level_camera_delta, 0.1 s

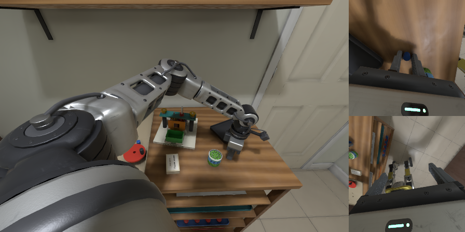R 365 128 -40, 0 100 0, 60 0 -80, 110. L 244 479 360, 0 100 0, -49 0 -87, 27. Base. Head 53 37. Camera 494, 0 60 80, 100 0 0

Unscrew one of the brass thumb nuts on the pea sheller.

L500497500500500500500 E499500
